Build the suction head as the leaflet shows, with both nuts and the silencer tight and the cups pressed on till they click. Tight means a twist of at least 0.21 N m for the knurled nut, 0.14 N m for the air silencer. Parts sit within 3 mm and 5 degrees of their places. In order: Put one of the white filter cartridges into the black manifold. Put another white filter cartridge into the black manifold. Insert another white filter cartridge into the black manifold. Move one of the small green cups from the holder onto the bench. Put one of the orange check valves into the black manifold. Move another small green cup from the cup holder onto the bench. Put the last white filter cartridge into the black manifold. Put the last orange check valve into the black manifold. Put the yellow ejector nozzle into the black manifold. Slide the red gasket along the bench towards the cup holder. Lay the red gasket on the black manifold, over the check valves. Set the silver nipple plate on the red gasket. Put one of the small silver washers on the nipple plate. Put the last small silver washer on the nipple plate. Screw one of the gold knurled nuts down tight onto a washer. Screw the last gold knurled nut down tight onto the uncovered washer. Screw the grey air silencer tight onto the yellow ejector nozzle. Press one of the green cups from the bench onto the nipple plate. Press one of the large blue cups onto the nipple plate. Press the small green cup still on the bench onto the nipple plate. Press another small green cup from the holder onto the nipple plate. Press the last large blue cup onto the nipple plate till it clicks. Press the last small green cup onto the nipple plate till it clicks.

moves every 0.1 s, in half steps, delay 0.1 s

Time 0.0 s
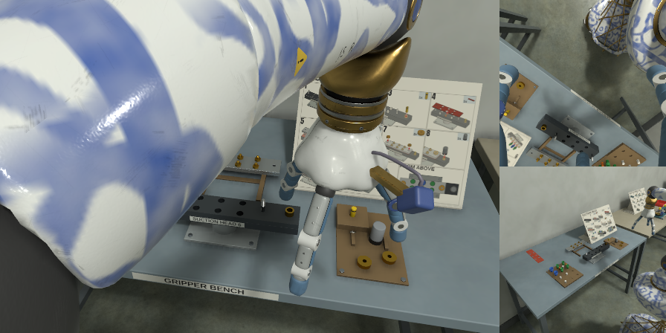C536 R520579334500600500400500499142t500418647i571541647m429541647e475519266

hold
B503501500
B511505500
B521509500
B530513499
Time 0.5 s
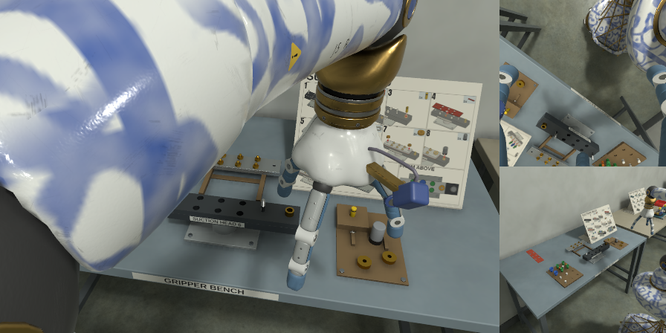C536 R519579336500600501400500499142t500418647i571541647m429541647e474519268

B537515499
B540516499
B540516500
B536515500
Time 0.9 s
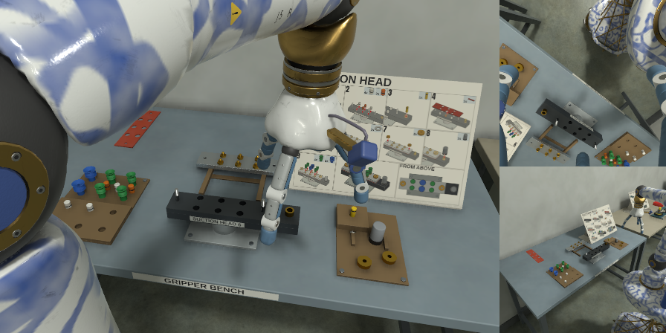C536 R514579350500600500400500499142t500418647i571541647m429541647e468519283

B529512499
B520509499
B510504500
hold
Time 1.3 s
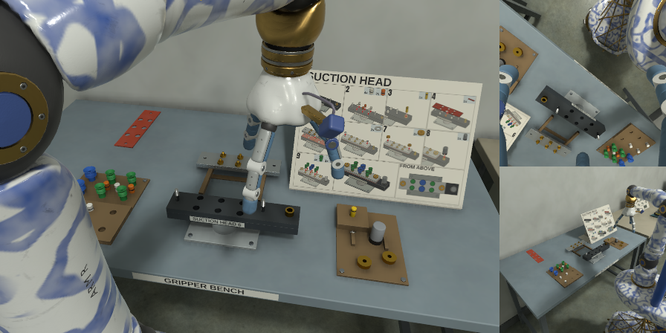C536 R508579364500600500400500499142t500418647i571541647m429541647e462519295

hold
hold
hold
hold
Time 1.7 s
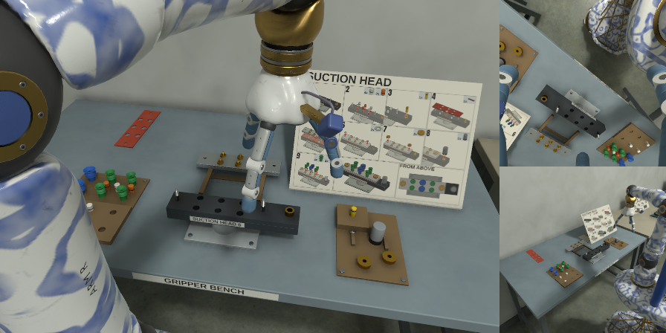C536 R508579364500600500400500499142t500418647i571541647m429541647e462519296

R491504506500506500500t500502500i498499500m502499500
R478510514500514500500t500508500i493496500m507496500
R463514520500520500500t500512500i490494500m510494500
R453518527500524500500t500511500i491495500m509495500
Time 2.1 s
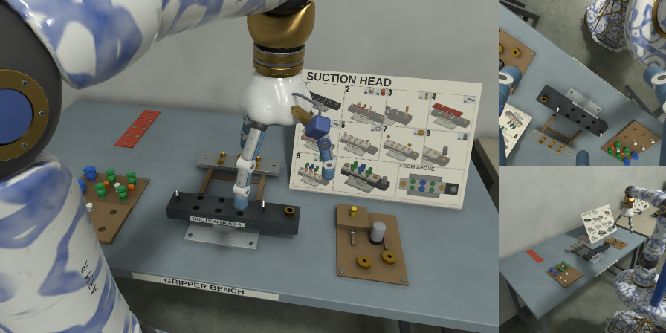C536 R505581365500600500400500506136t500424647i566538647m434538647e462519296

R440526535500528500500t500508500i491495500m509495500
R432532539500532500500t500506500i491495500m509495500
R427532543500534500500t500505500i491495500m509495500
R427532543502534501500t500505500i491495500m509495500
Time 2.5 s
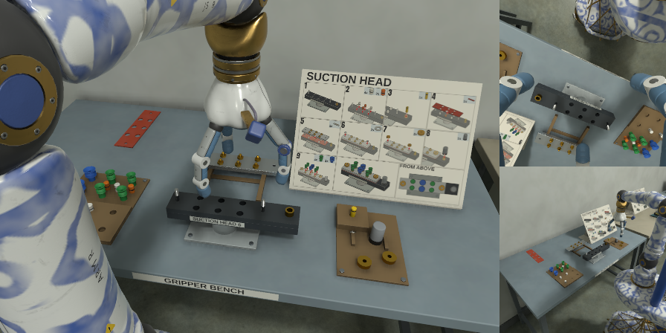C536 R492587373501600500404501528111t500435647i554531647m446531647e462519297

R427534543502534501500t500507500i491495500m509495500
R427534543502536501500t500508500i491494500m509494500
R427536543502536501500t500508500i490494500m510494500
R427536543502534501500t500508500i490494500m510494500
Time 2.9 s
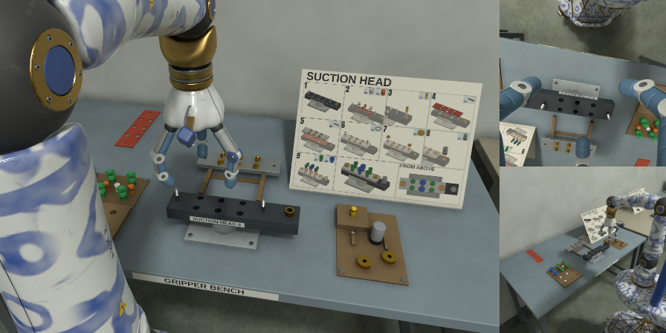C536 R476594383501600500415501552088t500444647i543525647m457525647e462519303

R427536543502534501500t500508500i490494500m510494500
R428536544502534501500t500508500i489494500m511494500
R429536543502534501500t500510500i489494500m511494500
R428538541502534501500t500512499i489494499m511494499
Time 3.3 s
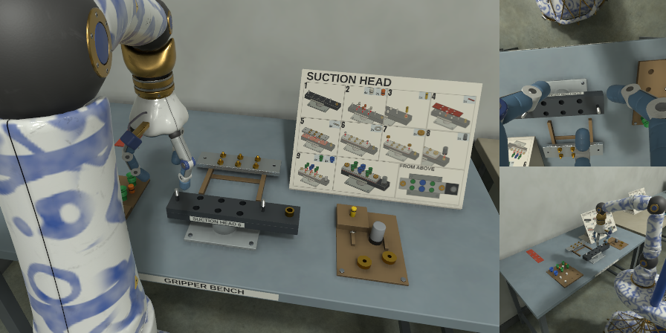C536 R460602392501600500431501572063t500454647i531518647m469518647e464519312

R428538541502534501500t500512499i488493499m512493499
R428538544502534501500t500513500i490494500m510494500
R431540544502534501500t500512500i496497500m504497500
R429542543502534501500t500512500i497498500m503498500
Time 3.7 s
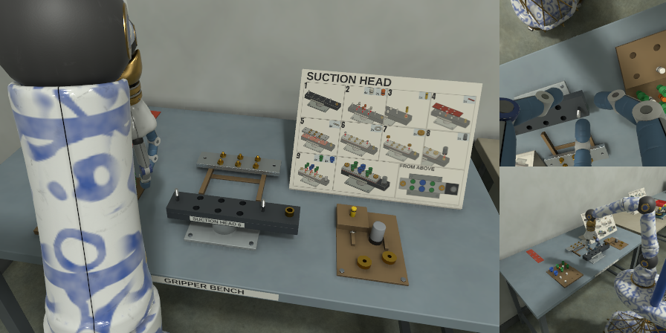C536 R445610401501600499451501587033t500469647i519511647m481511647e464521325

R431542541502534501500t500503499i495497498m505497498
R431544541502534501500t500511495i482490491m518490491
R432544542502534501500t500504500i499500500m501500500
R432546542502536501500t500507498i493496497m507497497
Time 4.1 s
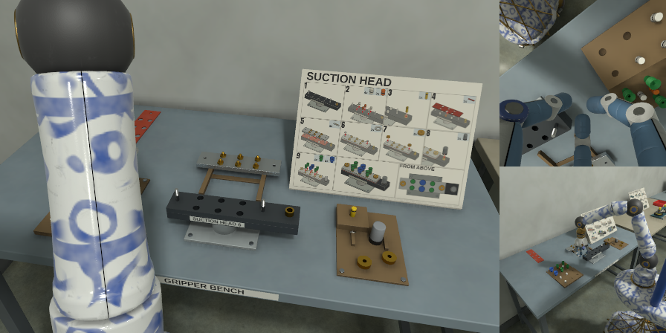C536 R429620410501600499475501597010t500481644i508505643m492505643e460527339

R435550542503536500500t500514494i486492490m515492490
R436552540503534500500t500497501i505503502m495503502
R440556538502530501500t500494504i510507505m490506505
R444558536503526502500
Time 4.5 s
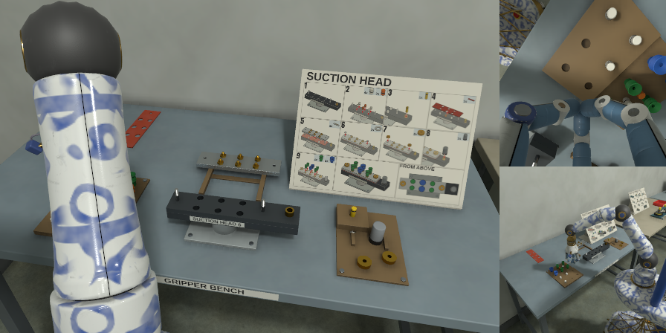C536 R415630419501600499501501600006t500486643i509504643m492504643e452535352

R457556528504522501500
R470550520503516500500
R486538512502510501500
R494528505502506501500
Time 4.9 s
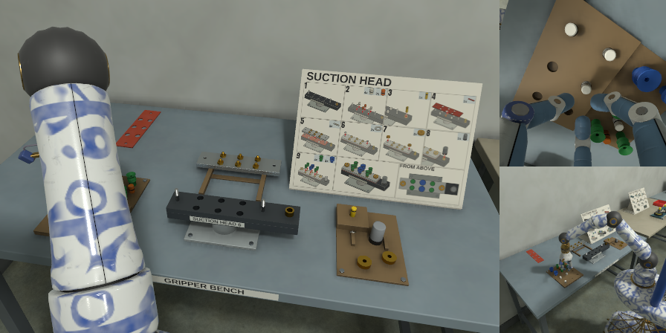C536 R406642424500600499515501599021t500481647i516510646m484509646e445544361

R499514502
hold
R502500501
hold
R500502500
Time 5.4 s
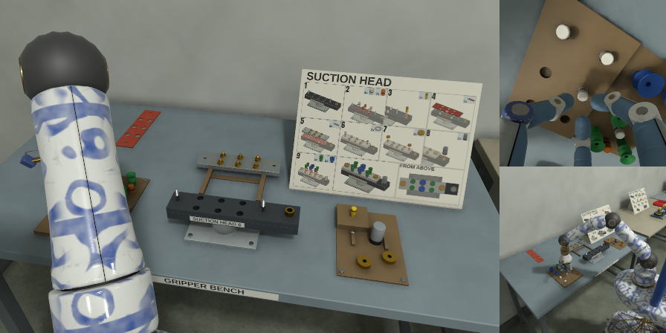C536 R406645424500600500517500599022t500481647i516510646m484509646e444546362

R498510499
R497518500
R497524500
R500526500
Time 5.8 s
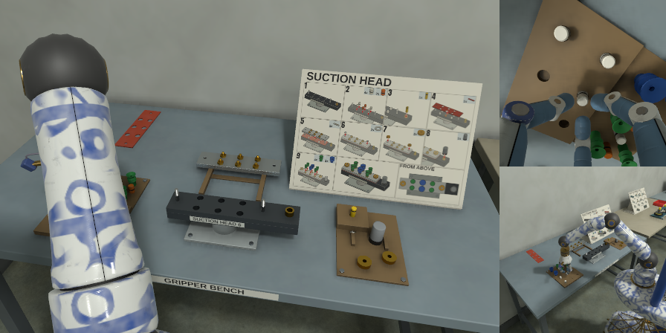C536 R405647425500600500517500599022t500481647i516510646m484509646e444547363

R501520498
R500512500
hold
hold
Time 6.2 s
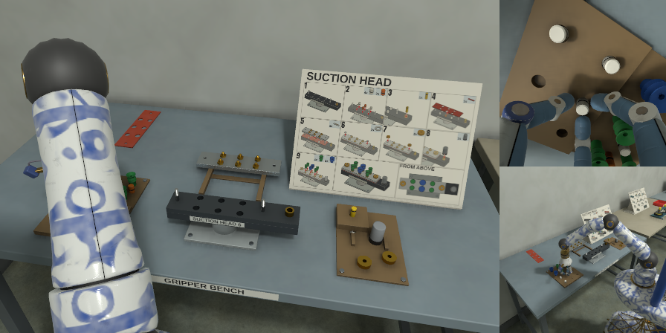C536 R405651424500600500517500599022t500481647i516510646m484509646e443548364

hold
Rt500505500i496497500m504498500
hold
Rt500505500m504498500
Rt500505500i496498500m504497500
Rt500505500i496498500m504497500
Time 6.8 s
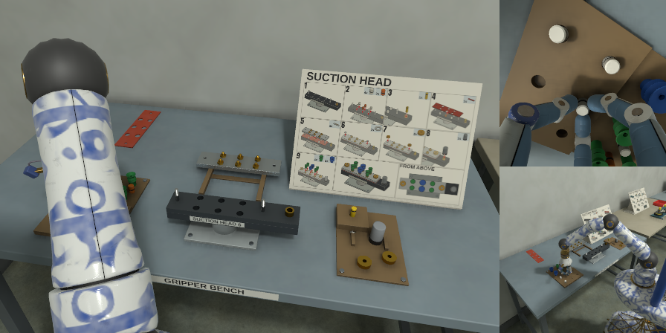C536 R405651424500600500517500599013t500485647i513507646m488507647e443548364

Rt500501499i499499499m501499499
R500496500t500505497i494496496m506496496
R500490500t500509495i489493493m512493493
R500480500t500511494i487492492m514492492
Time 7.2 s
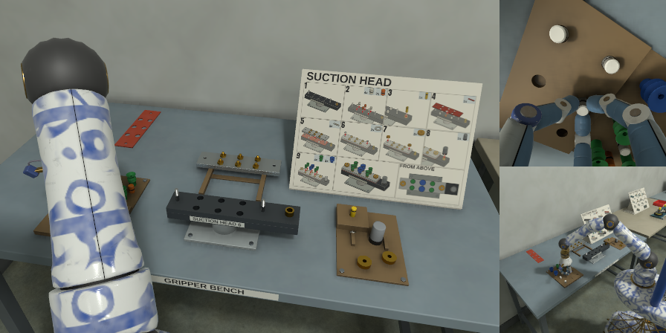C536 R405651424500600500517500599010t500487647i511507646m489506646e443548364

R503472500
R512462501
R526452499
R547444497
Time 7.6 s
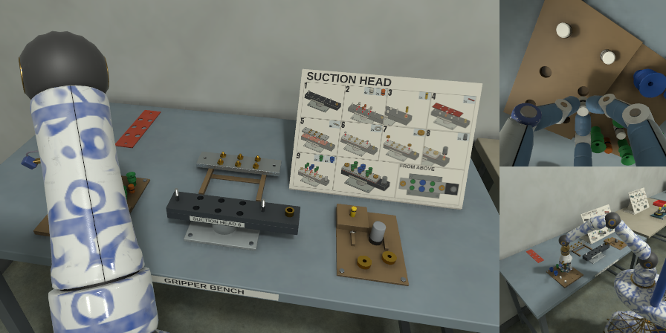C536 R407644424500600500517500599009t500488646i511506646m490506646e444546362

R565440496
R579446493
R586452494
R589456493
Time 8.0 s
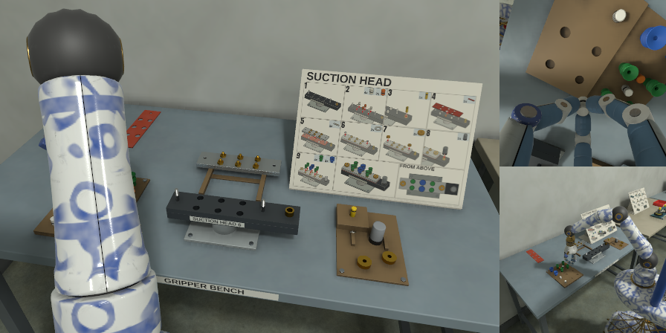C536 R422632423500600501517499599009t500488646i511506646m490506646e452538356

R591460494
R594468494
R596474494
R598480495
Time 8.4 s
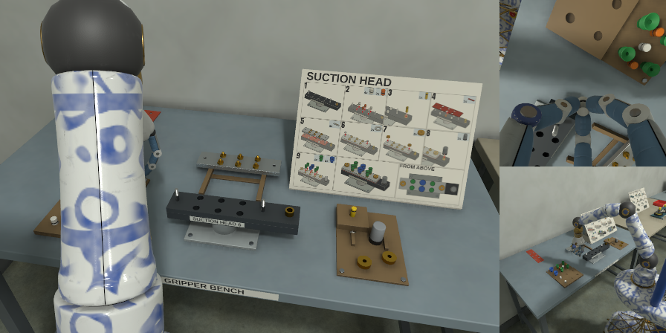C536 R442624422500600501517499599009t500488646i511506646m490506646e460532349

R598490495
R596506494e537496490
R589520493
R568534495
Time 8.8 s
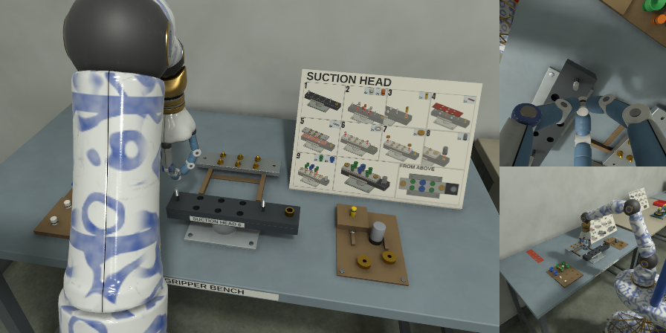C536 R462624420500600500517500599009t500488646i511506646m490506646e468530345

R544544497
R521542498
R510530500
R503516500
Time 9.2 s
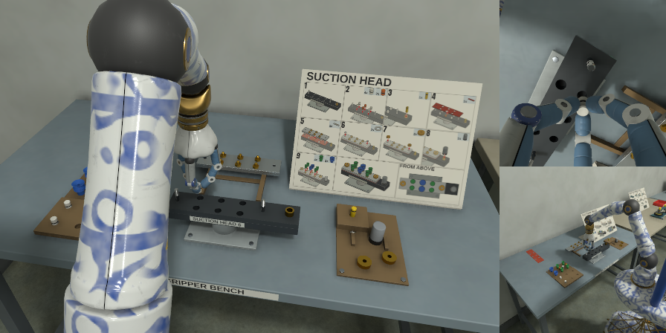C536 R471632420500600500517500599009t500488646i511506646m490506646e472531347

hold
hold
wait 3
R502502501501498498500
R502506501502498497500
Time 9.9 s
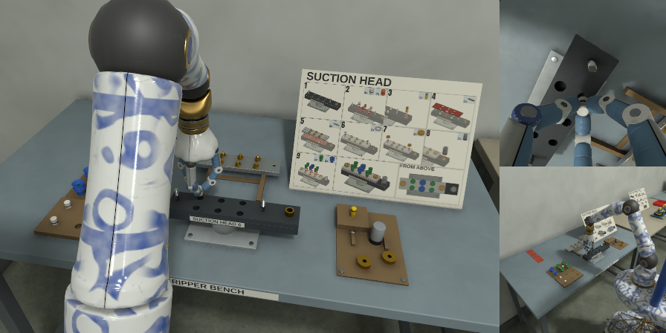C536 R471633420500600500517500599009t500488646i511506646m490506646e472532348

R502508501
R500508500
R500508500
R500510500
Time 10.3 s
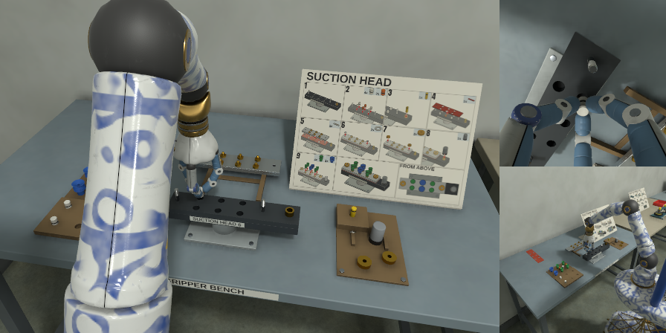C536 R471635420502600501516498599009t500488646i511506646m490506646e471532348

R500510500
R500508500
R500510500
R500508500
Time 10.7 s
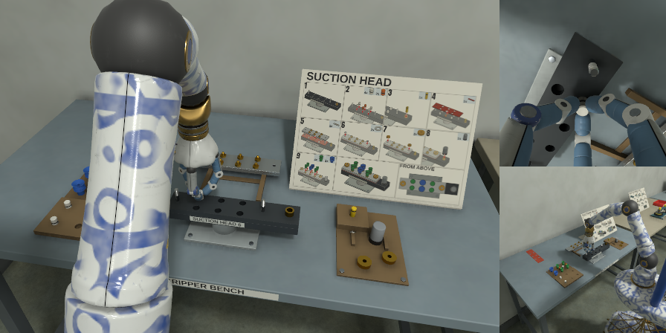C536 R471637420502600501516498599009t500487646i511506646m490506646e472533349

hold
hold
hold
Rt500505498i493497497m506496497
R500500500500502500500t500501500i499500500m501500500
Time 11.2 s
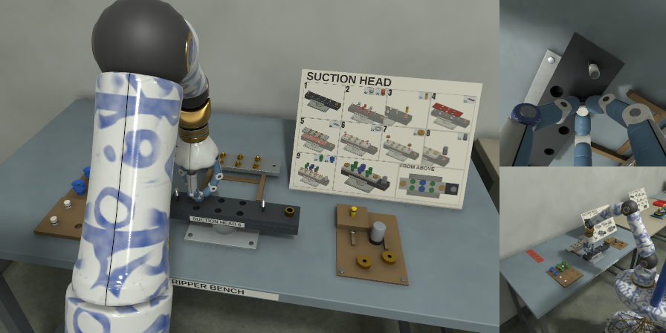C536 R471638420502600501516499599009t500487646i511506646m490506646e472533350

Rt500499500i501500500m499500500
Rt500498500i501500500m499501500
Rt500498499i502501499m498501499
Rt500497499i502501499m498501499
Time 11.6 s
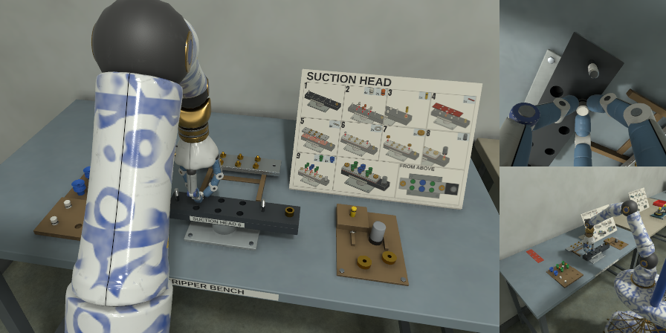C536 R471638420502600501517499599013t500486646i512507646m488507647e472533350

R500496500t500496500i503502500m497501500
R500488500m497502500
R500478500
R497468500
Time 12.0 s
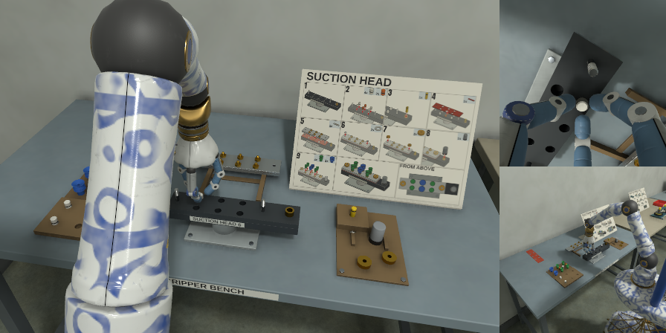C536 R471636420502600501517498599019t500482646i515509646m485509646e472533349

R484458501
R466456502i501501501
R436464506m499500501
R412478508
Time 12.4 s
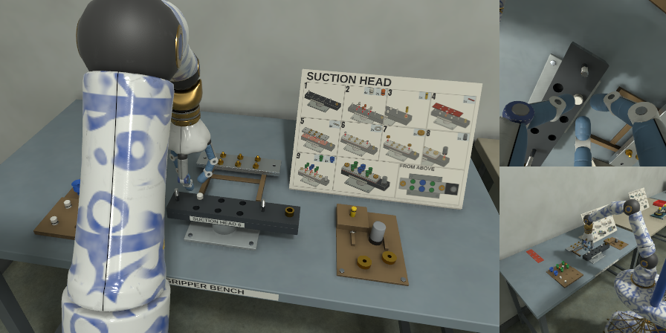C536 R466628420502600502517498599021t500481646i516509647m484510646e470531346

R397492509
R393504508
R393512508499500502500
R391516510
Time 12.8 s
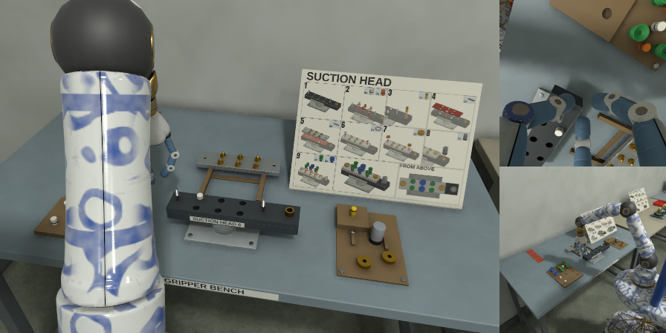C536 R444627422502600501517499599022t500481646i516510647m483510647e463532349

R393520508
R395524508
R397528509
R397532509
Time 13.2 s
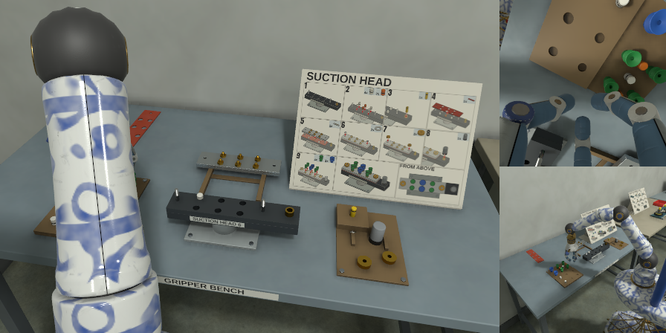C536 R421631424502600500517500599022t500481646i516510647m483510647e453537355

R398536507500500503500
R404538506
R419538505
R438536504
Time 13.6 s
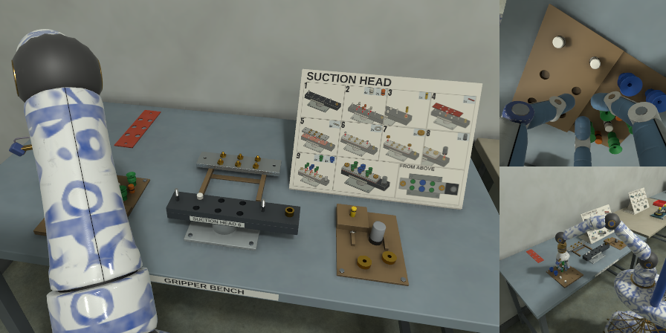C536 R400639426501600499517500598022t500481646i516510647m483510647e442546362

R459530502
R476524502
R492514501
hold
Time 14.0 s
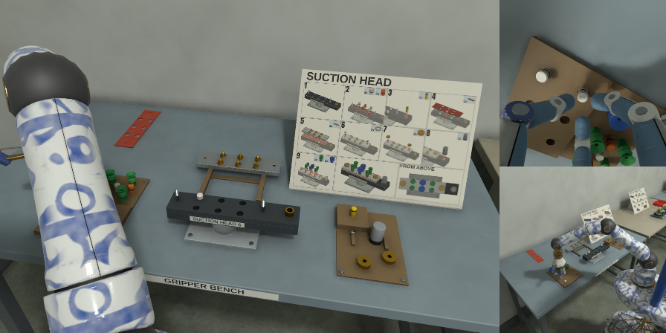C536 R392645427501600500517500598022t500481646i516510647m483510647e436553365

hold
R500500500
R500502500
R500508500
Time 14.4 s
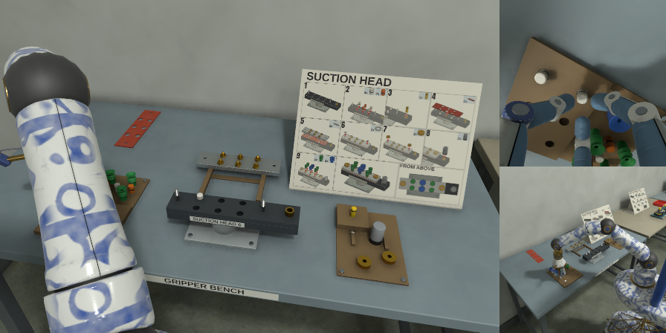C536 R392646427500600500517500599022t500481646i516510647m483510647e436553365

R500516497
R500522497
R501522498502498501500
R500516500
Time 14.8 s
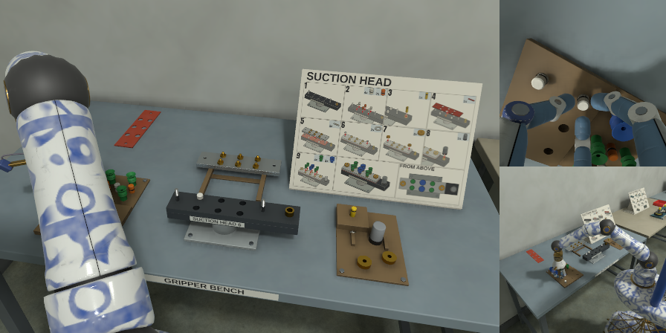C536 R392649426500600500517500599022t500481646i516510647m483510647e435554366

R500508500500500500500
R500504500
hold
hold
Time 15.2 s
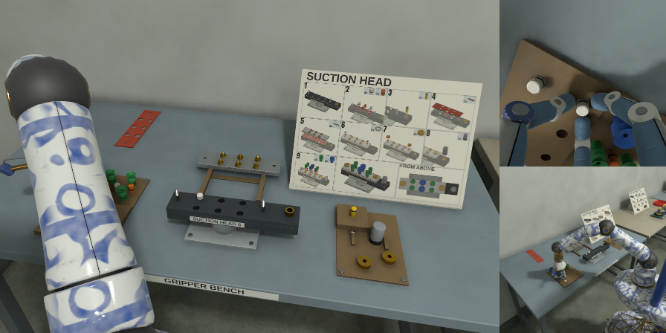C536 R392651427500600500517500599022t500481646i516510647m483510647e435555366

Rt500502501i497498500m503498500
Rt500504501i495497500m505497500
Rt500505500m505497499
Rt500506499i495497499m506497499
Rt500506500i495497500m505497500
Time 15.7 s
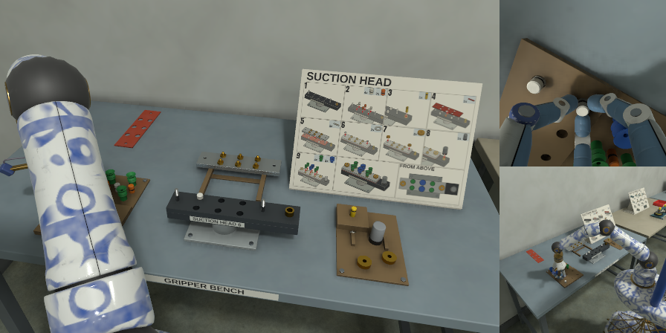C536 R392651427500600500517500599013t500486647i512507647m488507647e435555366

R500498500t500502499i497498498m502499499
R500494500t500505497i492495495m507496495
R500490500t500509494i487492491m512493491
R500482500t500511494i486492491m514492491
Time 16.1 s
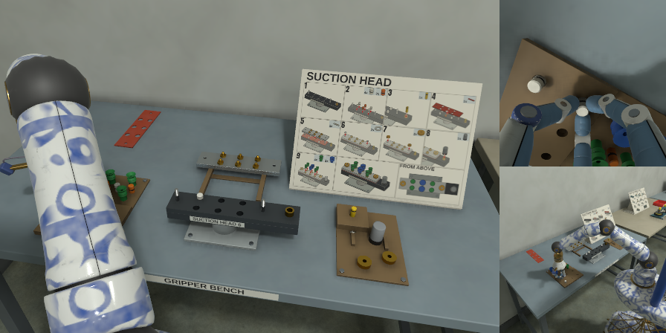C536 R392651427500600500517500599010t500487647i511506647m489506646e435555366

R503472500m513493493
R510456500i487493492
R524444498
R552438496e543458482
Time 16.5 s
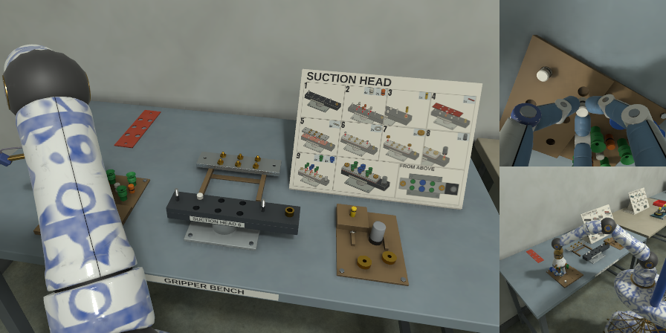C536 R393643426500600501517499599009t500487646i510506646m489506646e436552365

R579438493
R596446491
R603456488
R607466489
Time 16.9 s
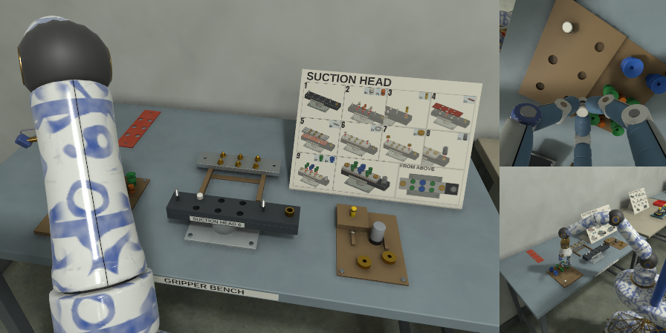C536 R410631425500600501517499599009t500488646i510506646m489506646e447542359

R610472491
R611478490497500500500
R613482488
R613486488
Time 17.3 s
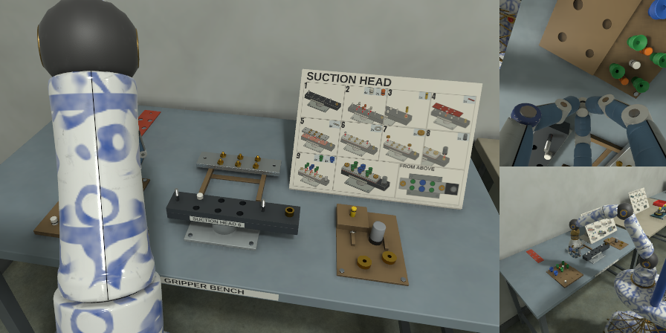C536 R434626422499600501516499599009t500488646i510506646m489506646e458534351

R611490490
R611494490
R611496490
R613502488
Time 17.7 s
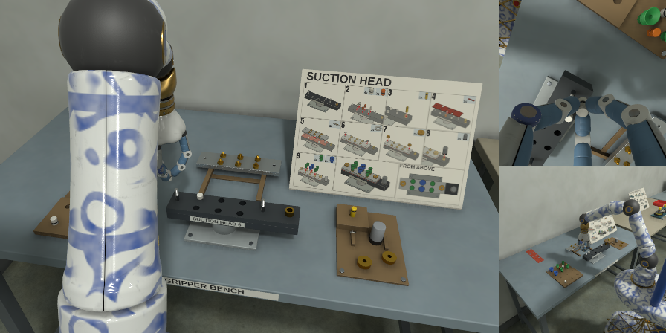C536 R458624420499600500516500599009t500488646i510506646m489506646e466530345

R613506488
R611514490i488492493m512492493
R606520491
R588528492
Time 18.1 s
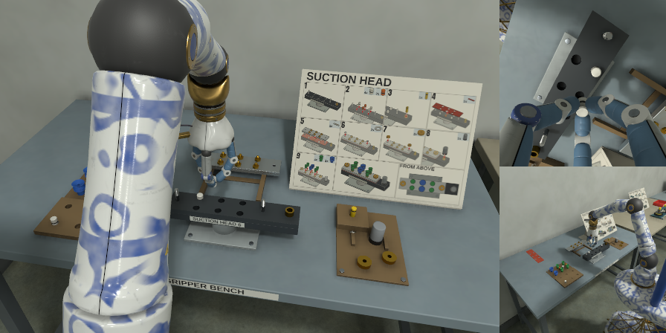C536 R482626417499600500516500599009t500487646i510506646m489506646e474529343

R566530494
R541530495
R520524497
R506516499
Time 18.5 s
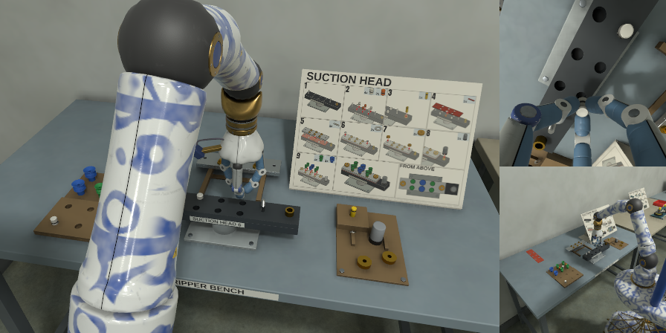C536 R495632416500600500516500599009t500487646i510506646m489506646e479531345

R503508500
hold
R500500500
hold
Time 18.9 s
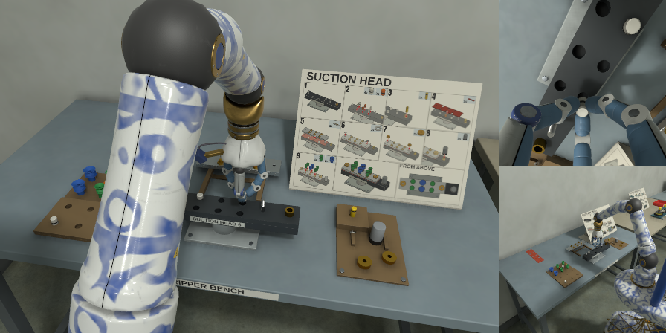C536 R495634416500600500516500599009t500487646i510506646m489506646e480532346

hold
R500500500
R500502500
R497506500501500498500
R497508500
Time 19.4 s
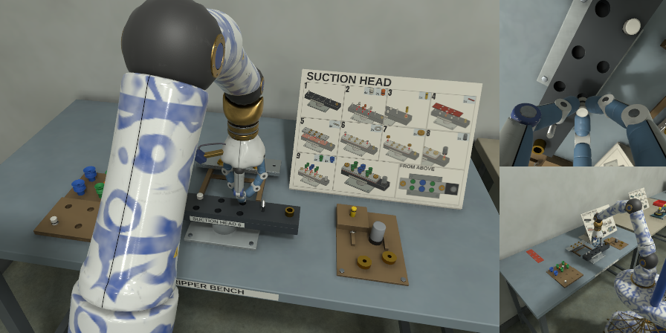C536 R495634416500600500516500599009t500487646i510506646m489506646e480532346

R500510500
R503510500
R501510498
R500510500
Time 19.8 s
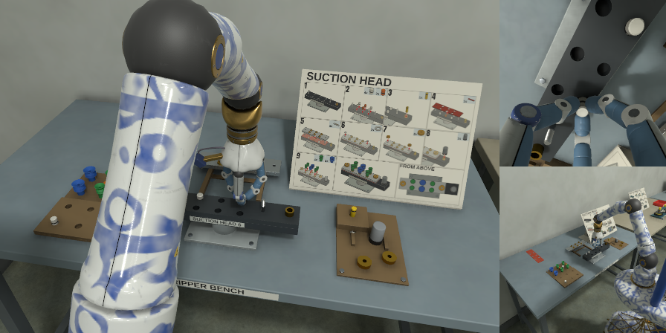C536 R495636416501600501516499599009t500487646i510506646m489506646e480532347

R500510500
hold
hold
hold
Rt500505498i494496497m506496497
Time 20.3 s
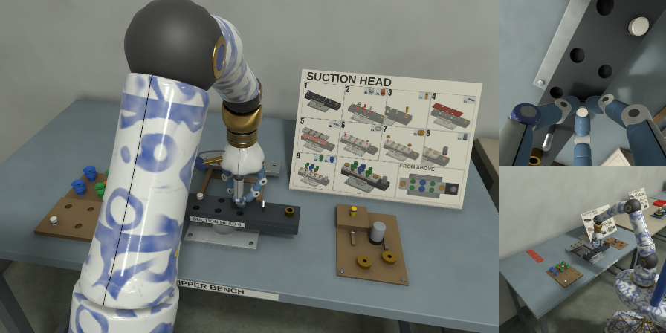C536 R495638416501600501516499599009t500487646i510506646m489506646e480533348

R500500500500502500500t500501500i499500500m501500500
Rt500499500i501500500m499500500
R500500500500500500500t500498500i501501500m499501500
Rt500498499i502501499m498501499
Rt500497500i503501500
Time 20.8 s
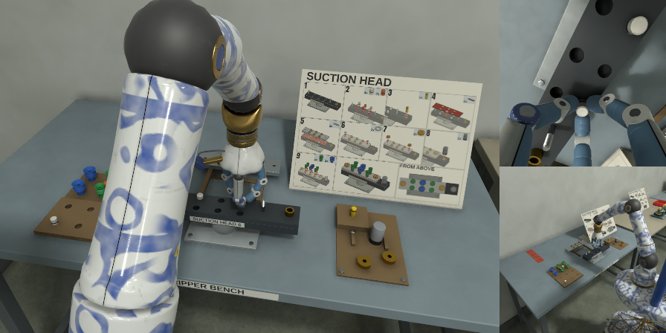C536 R495638416501600501517499599012t500486647i512507647m487507647e480533348

R500494500t500497500i504502500m497502500
R500488500
R500478500t500498500
R496470499
